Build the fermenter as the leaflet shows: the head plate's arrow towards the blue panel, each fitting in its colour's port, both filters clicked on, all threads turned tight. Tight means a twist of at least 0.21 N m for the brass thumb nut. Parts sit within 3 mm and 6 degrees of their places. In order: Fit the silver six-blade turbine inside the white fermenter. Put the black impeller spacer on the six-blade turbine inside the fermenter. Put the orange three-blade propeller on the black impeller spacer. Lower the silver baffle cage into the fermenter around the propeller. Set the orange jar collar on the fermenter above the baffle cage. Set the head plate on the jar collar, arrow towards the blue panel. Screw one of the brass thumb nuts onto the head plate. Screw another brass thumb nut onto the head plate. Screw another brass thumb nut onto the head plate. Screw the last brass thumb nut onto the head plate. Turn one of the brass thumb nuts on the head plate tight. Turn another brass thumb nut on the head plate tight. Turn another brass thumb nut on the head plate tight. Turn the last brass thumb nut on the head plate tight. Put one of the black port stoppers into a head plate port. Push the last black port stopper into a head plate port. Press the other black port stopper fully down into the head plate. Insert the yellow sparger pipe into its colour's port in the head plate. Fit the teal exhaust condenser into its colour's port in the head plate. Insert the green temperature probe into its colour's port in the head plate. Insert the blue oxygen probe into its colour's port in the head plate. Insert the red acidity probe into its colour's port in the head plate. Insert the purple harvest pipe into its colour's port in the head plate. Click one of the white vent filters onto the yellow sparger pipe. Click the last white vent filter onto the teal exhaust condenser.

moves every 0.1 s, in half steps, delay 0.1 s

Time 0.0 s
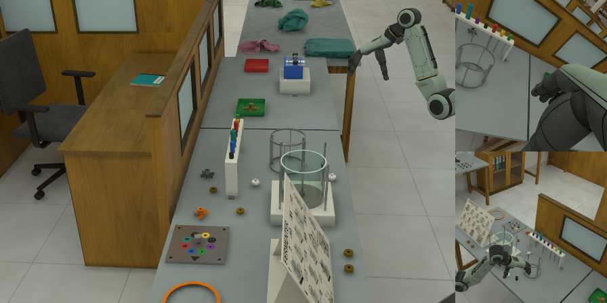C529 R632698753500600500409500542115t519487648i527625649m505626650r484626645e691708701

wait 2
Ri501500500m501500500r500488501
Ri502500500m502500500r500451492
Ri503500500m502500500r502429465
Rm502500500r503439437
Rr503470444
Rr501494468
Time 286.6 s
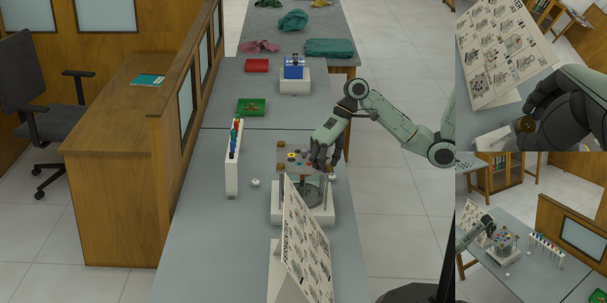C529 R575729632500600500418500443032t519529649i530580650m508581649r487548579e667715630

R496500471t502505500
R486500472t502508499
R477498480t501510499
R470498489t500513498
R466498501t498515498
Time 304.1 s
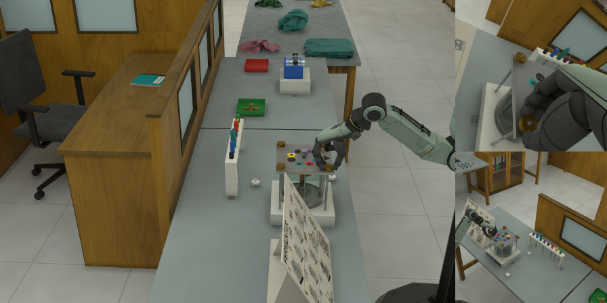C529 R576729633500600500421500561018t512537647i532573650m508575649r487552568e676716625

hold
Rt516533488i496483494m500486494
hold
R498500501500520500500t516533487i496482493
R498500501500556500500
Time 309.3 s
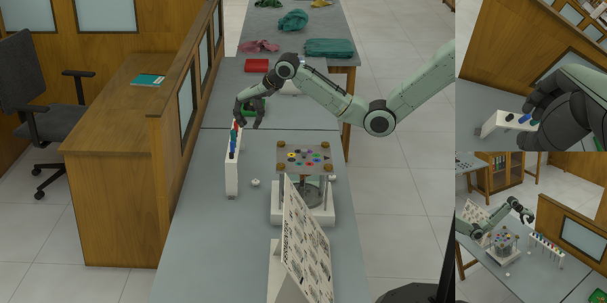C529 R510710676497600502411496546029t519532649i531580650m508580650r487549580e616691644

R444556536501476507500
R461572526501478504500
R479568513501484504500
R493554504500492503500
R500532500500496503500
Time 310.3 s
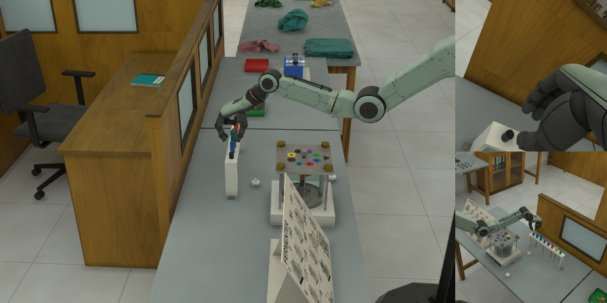C529 R496728685493600501403493525029t519532649i531580650m508580650r487549580e611684652

R500526497
R500550494
R500554494
R499544498
R500536500
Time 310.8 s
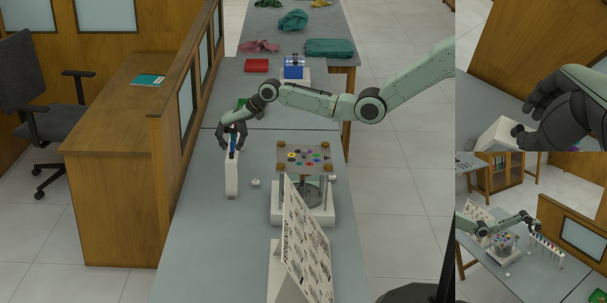C529 R496738684493600501403493525029t519532649i531580650m508580650r487549580e611685651

R503530500t500502500i500499500m500498500
R502522499i499500500m500499500
R500516500t501506499i499498500m500497499r500500499
R500508500t500501500i500499500m500498500r500500499
R500502500t500501500m500499500
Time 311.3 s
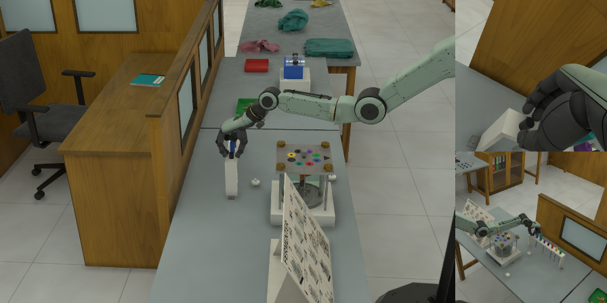C529 R496745684493600501403493525024t520535648i530579650m508578650r487549580e611685651

Rt500505499i500497499m500497499r500500498
Rt500501500i500498500m500498500r500500501
Rt500503500i500496500m500496500r500500501
Rt500501501m500497501
R500500500i500496500m500496500
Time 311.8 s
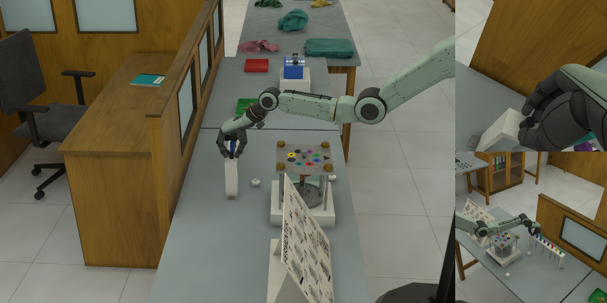C529 R496745684493600501403493525018t520538648i531575650m508574650r487549580e611685651

Rt500503500i500496500m500495500
Rt500504500i500496500m500495500
Rt500505500i500496500m500495500
Rt500499500i500496500m500501500
Ri500495500
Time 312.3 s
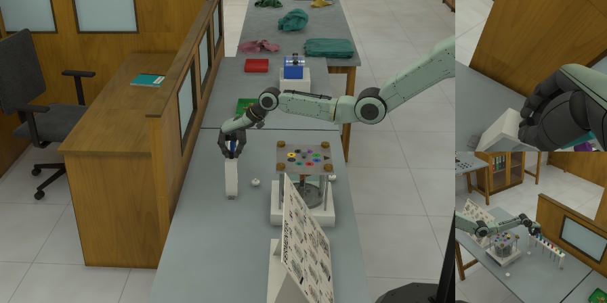C529 R496745684493600501403493525011t520540649i531570650m508570651r487549580e611685651

Rt500506498i499499499m500496498
Rt501514497i499498499m500493498r500500497
Rt501512497i499499499r500500496
Rt501512497i499496499
Ri499495498m499493497r500500497
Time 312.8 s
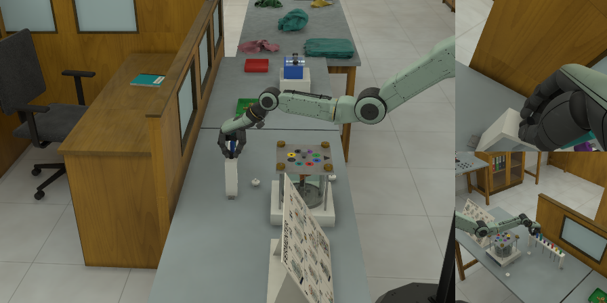C529 R496745684493600501403493525009t520541649i531570650m509570650r487549577e611685651

Rt500511497r500500497
Rr500500497
Rr500500497
R500496500r500501497
R500476500
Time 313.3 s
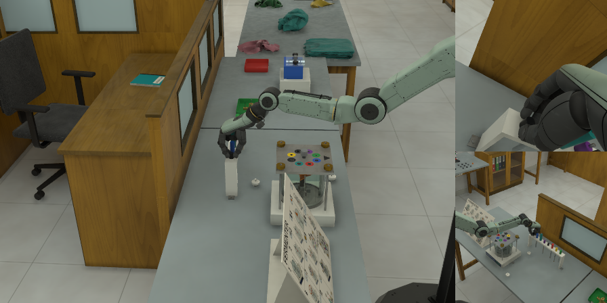C529 R496745684493600501403493525008t520541649i530569650m508569650r487549572e611685651

R502450499r500501497
R507426496
R515414492r500501498
R534424484t500513496m500492497r500501498
R551440477500500497500t500515495i499494498m500491496r500502499
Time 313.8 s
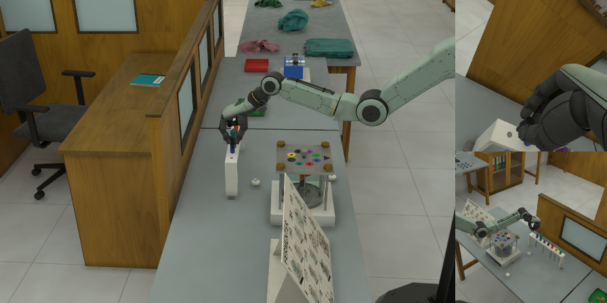C529 R499728683492600502404492525008t520541649i530569650m508569650r487550569e613686650

R569456472t500516495
R581466471
R590476469t500515495
R593480469
R594484471
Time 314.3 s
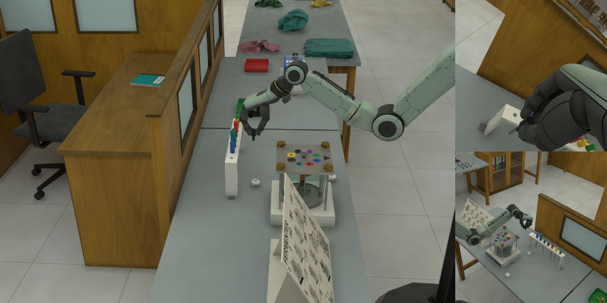C529 R519717676492600502404492525008t520542649i530569649m509569650r487552568e625698646

R594486471
R594488471
R594492471
R590500472
R584510475
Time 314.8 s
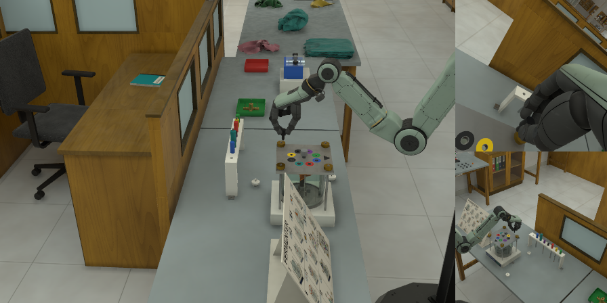C529 R545713668492600502404492525008t520542649i530569649m509569650r487552568e643708640

R559526483
R527538492
R507532499
hold
R500502500
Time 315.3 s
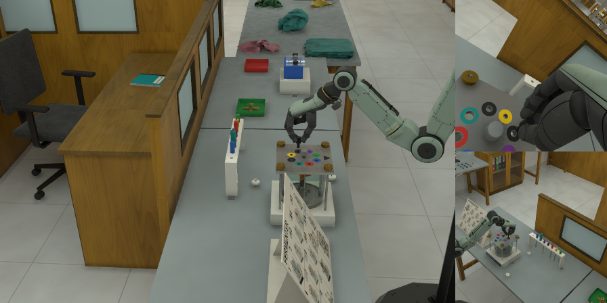C529 R555720665493600502403493525008t520542649i530569649m509569650r487552568e656713635

hold
hold
R502506499
R504514499498500501500
R504518499
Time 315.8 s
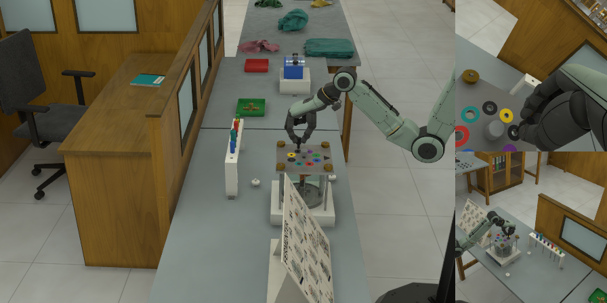C529 R556721665494600502403493525008t520542649i530569649m509569650r487552568e656713635

R503516500
R500510500
hold
R500502500
hold
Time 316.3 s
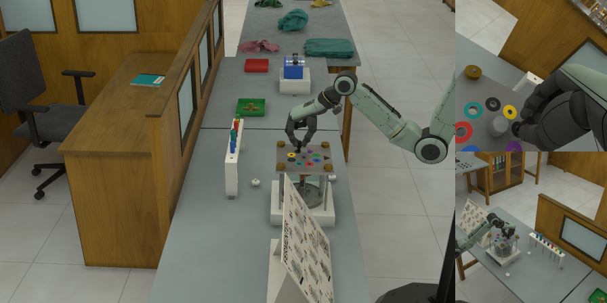C529 R556724665493600501403493525008t520542649i530569649m509569650r487552568e659714634

Rt499516495m499490495
Rt500525490i498489496m498485492r500499500
Rt502533485i498485494m498481490
R500504500
R500510500t502528489i498488496m500483492r500501499
R500514500t500522492i497492497m501485493
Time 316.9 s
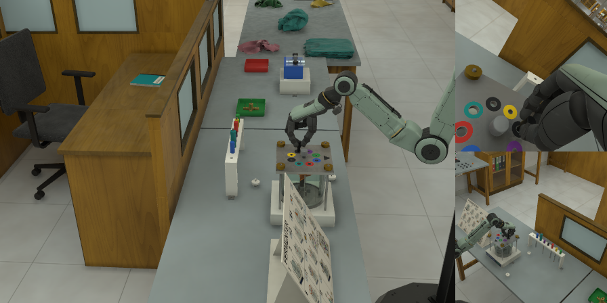C529 R556724665493600501403493525004t520544648i532567649m506569650r487551568e659714634

R500520500t501525490i497491496m500483491
R500524500t501529488i497489495m499481490
R502528499t502531486i497488495m499480489
R500528497
R500530497t501531487m498481490
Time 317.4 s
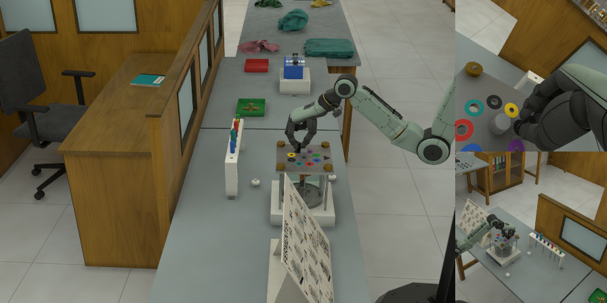C529 R556726665492600501404492525005t521544648i532567649m508569650r487552567e660714634

R500528497
hold
Rm501479489
Rt505530486i496487494m503483492
Rt505531485i496486494
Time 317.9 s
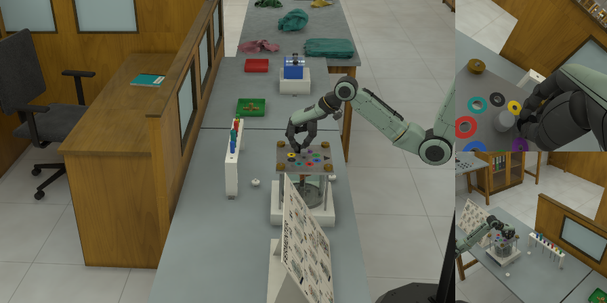C529 R556728665492600501404492525002t519546647i531567649m504568649r487552567e661714633

R498518501t505533484i496485494m502482491
R496522498
Rm499480490
hold
R496520498
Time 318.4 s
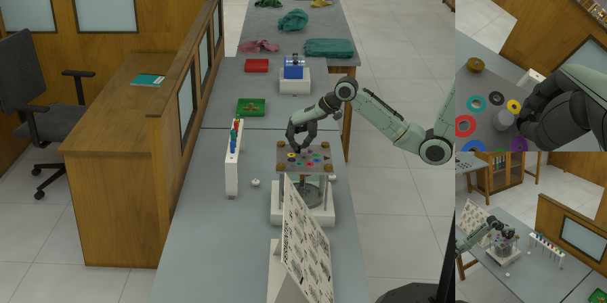C529 R556729665492600502404492525003t521547647i532568649m507569650r487552567e661714633

hold
hold
R497516500
R497510500i496483493
R497508500t503526488i496486494m500484492r500499502
Rt500510496i498496498m501495496r500497507
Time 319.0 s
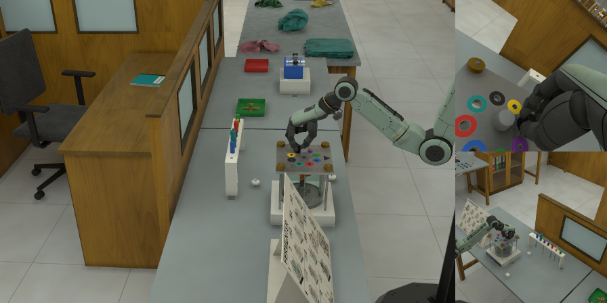C529 R556729665492600501404492525003t521547647i532569649m506569650r487552567e661714633

Rt499493501i500506500m501505499r500498507
R497508500t499489502i500508501m501508500r500497509
Rt499487502i500508501m501508501r500499507
Ri498505501m502506501
Rt499491501i499501500m502501500
